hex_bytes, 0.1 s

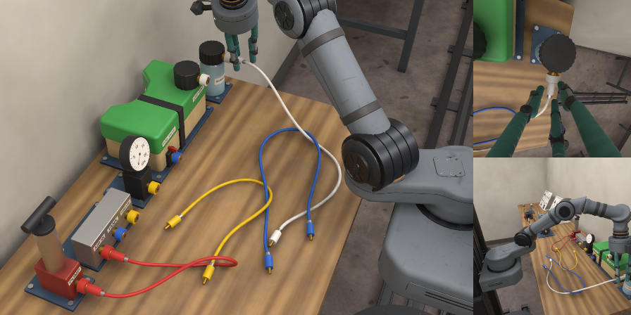R 23 861 1193, 11 96 25, -48 -17 86, 36. Base. Camera 989, 1 71 70, 100 -1 0

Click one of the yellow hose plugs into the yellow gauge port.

7E97F979A80282D7DBB78800800800
